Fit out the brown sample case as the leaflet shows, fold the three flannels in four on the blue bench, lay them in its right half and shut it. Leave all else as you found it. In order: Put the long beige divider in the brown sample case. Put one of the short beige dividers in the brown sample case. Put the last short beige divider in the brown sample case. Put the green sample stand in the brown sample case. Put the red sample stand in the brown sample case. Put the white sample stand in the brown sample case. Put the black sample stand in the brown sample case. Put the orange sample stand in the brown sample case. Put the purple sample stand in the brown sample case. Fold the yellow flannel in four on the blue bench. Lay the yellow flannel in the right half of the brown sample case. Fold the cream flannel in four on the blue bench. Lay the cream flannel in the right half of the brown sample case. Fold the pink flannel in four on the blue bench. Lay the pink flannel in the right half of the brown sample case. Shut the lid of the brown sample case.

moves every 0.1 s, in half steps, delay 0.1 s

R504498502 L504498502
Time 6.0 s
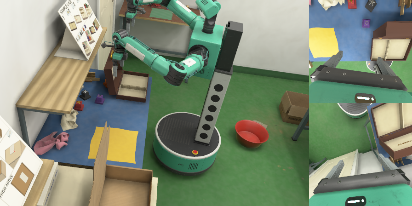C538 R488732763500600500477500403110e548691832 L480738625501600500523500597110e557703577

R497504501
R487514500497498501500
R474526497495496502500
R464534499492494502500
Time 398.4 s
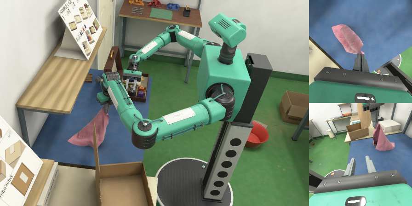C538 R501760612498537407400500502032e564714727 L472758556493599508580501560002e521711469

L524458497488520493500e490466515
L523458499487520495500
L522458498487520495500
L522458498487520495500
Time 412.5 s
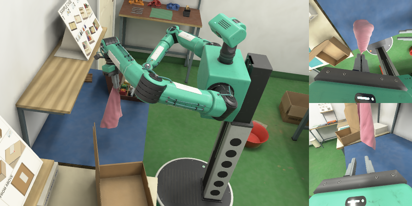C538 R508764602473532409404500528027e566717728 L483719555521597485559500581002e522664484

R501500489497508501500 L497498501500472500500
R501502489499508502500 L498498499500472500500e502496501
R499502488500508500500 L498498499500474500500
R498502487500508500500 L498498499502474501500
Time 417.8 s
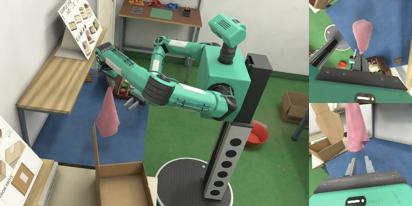C538 R498770581436524427424500566027e546729709 L478719558516597520421500562002e528659475

hold
hold
hold
hold
hold
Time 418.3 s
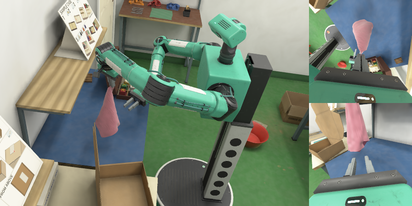C538 R498770581436524427424500566027e546729709 L478719558516597520421500562002e528659475

hold
hold
hold
hold
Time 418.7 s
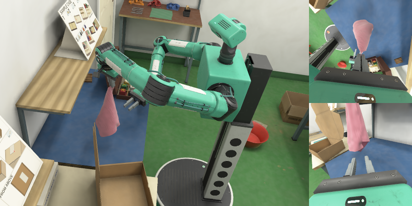C538 R498770581436524427424500566027e546729709 L478719558516597520421500562002e528659475

hold
hold
hold
hold
R496488500500496500491
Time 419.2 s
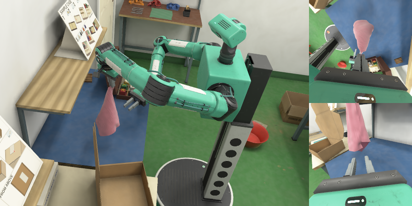C538 R498770581436524427424500566027e546729709 L478719558516597520421500562002e528659475

R489476499499492502500
R483462498497490501500
R480454496497488501500
R474448493499484502500
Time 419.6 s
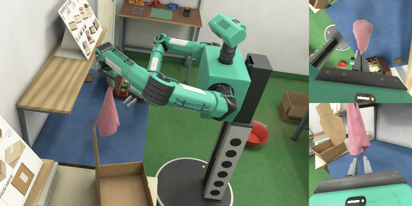C538 R495765581441523423421500561018e546726710 L478719558516597520421500562002e528659475

R473446490499482502500
R474444488497484501500
R475444487497484501500
R474444486497484501500
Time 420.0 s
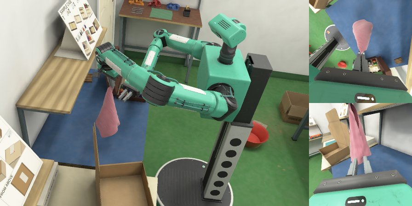C538 R488752579452521415413500549018e543716710 L478719558516597520421500562002e528659475

R474444486499484502500
R475446482499484502500
R475446480497484501500
R474448477497486501500
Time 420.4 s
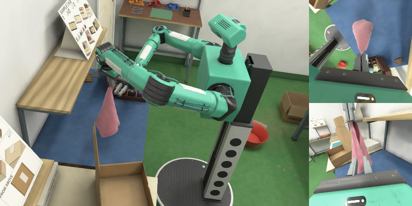C538 R482741575462520409408500538018e540709707 L478719558516597520421500562002e528659475

R475448475496486503500
R478450474496486503500
R478456477497488501500
R484464480499490502500
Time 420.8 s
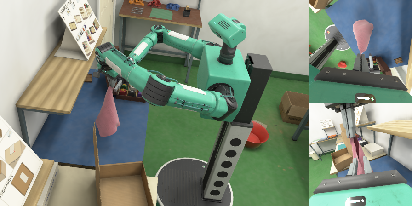C538 R477731570472518406404500529018e536707702 L478719558516597520421500562002e528659475

R490474485500492500500
R495484493
hold
hold
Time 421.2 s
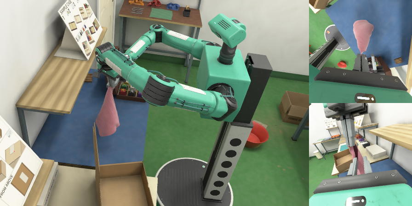C538 R475727568475518405403500525018e534705700 L478719558516597520421500562002e528659475

hold
hold
hold
hold
hold
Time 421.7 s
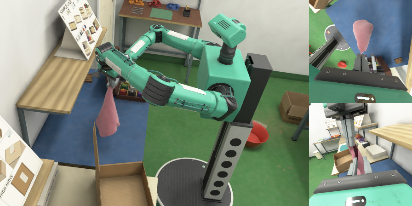C538 R475727568475518405403500525018e534705700 L478719558516597520421500562002e529659475

hold
hold
hold
hold
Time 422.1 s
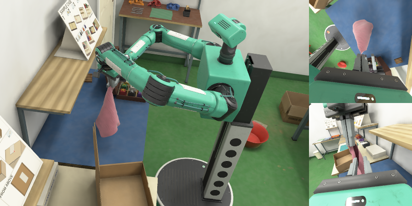C538 R475727568475518405403500526018e534705700 L478719558516597520421500562002e529659475

hold
hold
hold
R500498491499500502500
R499500481
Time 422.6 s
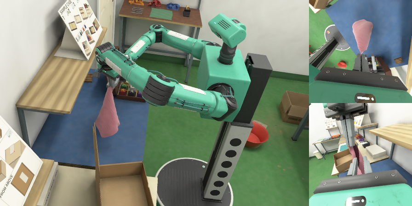C538 R475727567475517405403500526018e534706700 L478719558516597520421500562002e528659475

R496502473
R494502465500502500500
R492504460
R492504460500504500500
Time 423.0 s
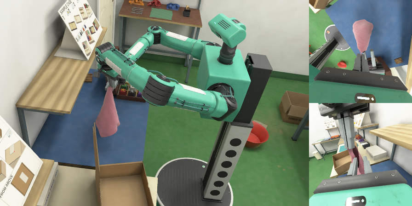C538 R473728561474517405403500526018e531706696 L478719558516597520421500562002e528659475

R495508475500510500500
R497510494499516502500
R500514504500516500500
R502516505500516500500
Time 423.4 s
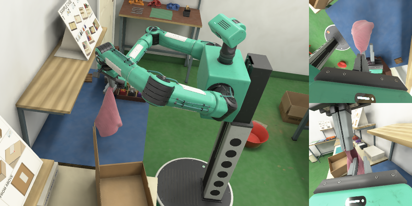C538 R472730557467517407406500534018e528706691 L478719558516597520421500562002e528659475

R502518505500518500500
R502518505500518500500
R499518506500516500500
R499520506500516500500
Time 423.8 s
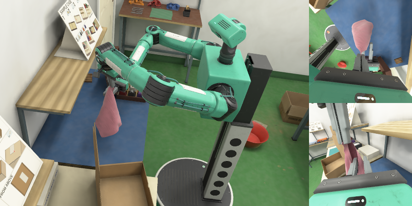C538 R471735558454517413412500547018e528705691 L478719558516597520421500562002e529659475

R501522507500516500500
R502518505500514500500
R502514505500512500500
R503510504500508500500
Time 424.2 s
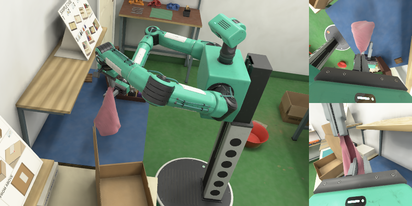C538 R471739559446517418416500555018e528705690 L478719558516597520421500562002e529659475

R502506501500504500500
R502500501
R502498501
hold
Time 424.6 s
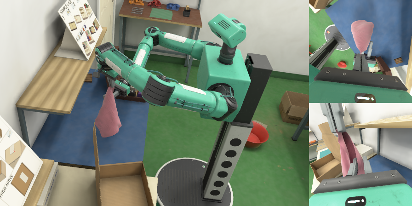C538 R471740559444517419418500557018e528706690 L478719558516597520421500562002e528659475

hold
hold
hold
hold
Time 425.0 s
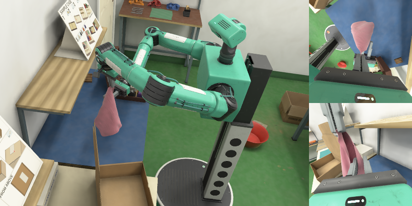C538 R471740559444517419418500557018e528706689 L478719558516597520421500562002e528659475

hold
hold
hold
hold
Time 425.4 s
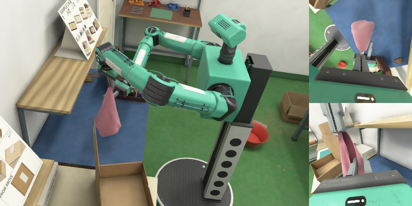C538 R471740559444517419418500557018e528706689 L478719558516597520421500562002e528659475

hold
hold
hold
hold
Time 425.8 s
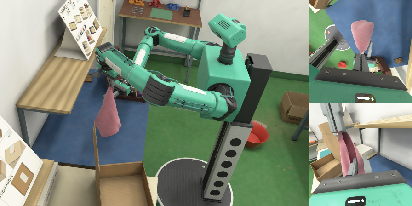C538 R471740559444517419418500557018e528706689 L478719558516597520421500562002e528659475

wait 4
R502502501500502500500
R501506503500506500500
R502512505500508500500
R502516505500510500500
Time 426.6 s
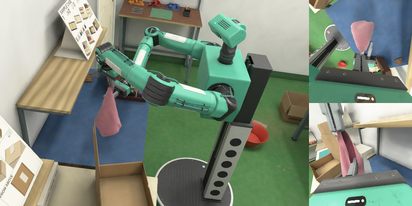C538 R471741560442517420419500559018e527706689 L478719558516597520421500562002e528659475

R501520507499512502500
R498522508501512503500
R498524508502512501500
R498524508500514500500
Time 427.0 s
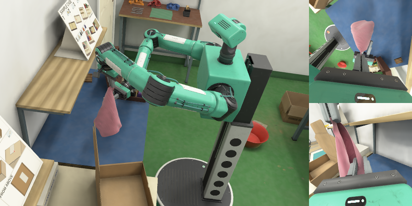C538 R470746561436517425424500565018e527710688 L478719558516597520421500562002e528659475

R498528508500514500500
R498528508500512500500
R497528510500512500500
R499530511500514500500
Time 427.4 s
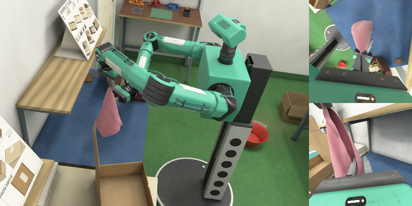C538 R469752562429517432431500572018e527714687 L478719558516597520421500562002e528659475

R497528510500512500500
R498526508500510500500
R499522506500510500500
R502516505
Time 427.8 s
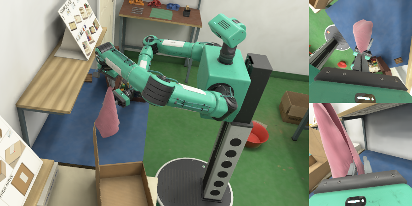C538 R468759564423517439438500578018e527721684 L478719558516597520421500562002e528659475

R501508503500504500500
hold
R502498501
hold
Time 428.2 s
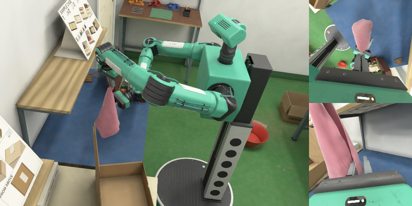C538 R468761565421517441440500580018e527722684 L478719558516597520421500562002e528659475

hold
hold
hold
hold
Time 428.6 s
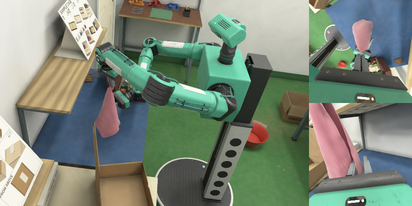C538 R468761565421517441440500580018e527722684 L478719558516597520421500562002e528659475

hold
hold
hold
hold
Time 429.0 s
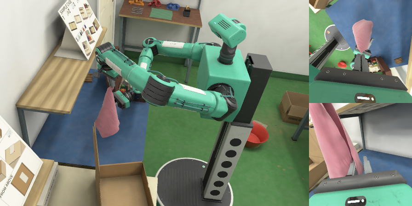C538 R468761565421517441440500580018e527722684 L478719558516597520421500562002e528659475

R507498504499498502500
R511500506498498504500
R516502509497498505500
R519504510494498506500
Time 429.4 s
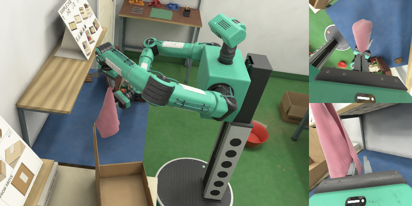C538 R469761566421515440439500579018e528723685 L478719558516597520421500562002e528659475

R520504513494498506500
R522502514494498506500
R522500514494498506500
R518502512496498507500
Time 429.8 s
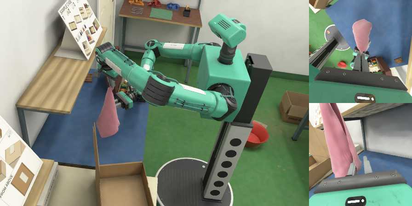C538 R473762569422510438438500579018e531728689 L478719558516597520421500562002e528659475

R513500509496498507500
R511500508
R507500504499498502500
R504498500
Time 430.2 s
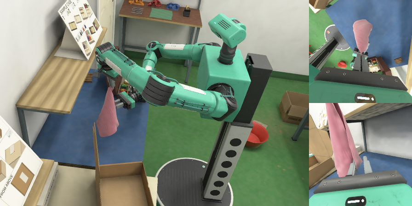C538 R476763571422506437437500578018e534732692 L478719558516597520421500562002e528659475

hold
hold
hold
hold
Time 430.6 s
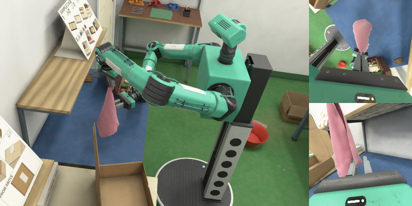C538 R476762570423505437437500578018e534732692 L478719558516597520421500562002e528659475

hold
hold
hold
hold
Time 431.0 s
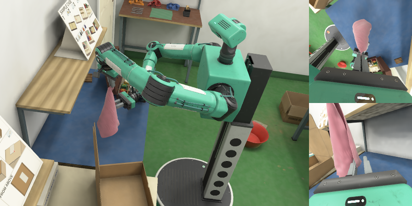C538 R476762570423505437437500578018e534732692 L478719558516597520421500562002e528659475

hold
hold
R502498501
hold
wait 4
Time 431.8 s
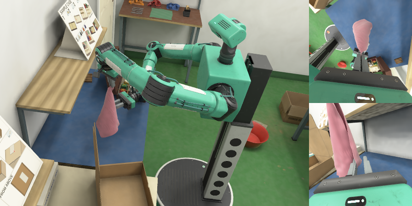C538 R476762570423505437437500578018e534732692 L478719558516597520421500562002e528659475

hold
R507496504
R513496509
R517494511
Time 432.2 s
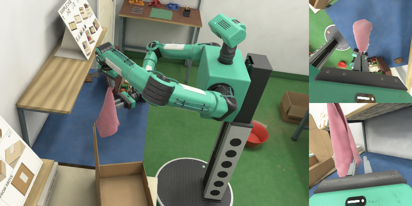C538 R476762571423505437437500577018e534732692 L478719558516597520421500562002e528659475

R516494513
R513494509
R511496506
R507498504
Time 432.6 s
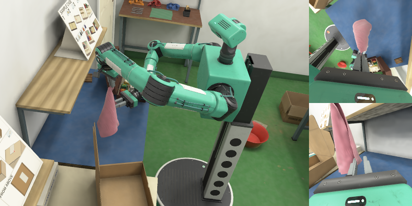C538 R479761573423505437437500577018e536731695 L478719558516597520421500562002e528659475

hold
hold
hold
hold
hold
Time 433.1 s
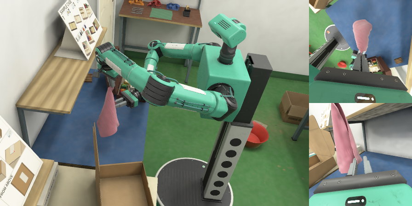C538 R480762573423505437437500578018e536731696 L478719558516597520421500562002e528659475

hold
R504498502500500500495
R508498502
R510496503
R509496500499500502496
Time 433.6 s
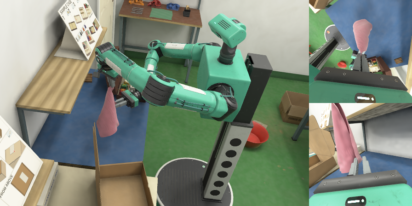C538 R480762574423506437437500578013e537731696 L478719558516597520421500562002e528659475

hold
R503500499500500500497
hold
R503498499500500500497
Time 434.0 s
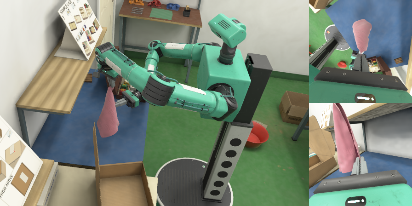C538 R481761574422505437437500578002e537732696 L478719558516597520421500562002e528659475

hold
hold
R502498501500500500504
hold
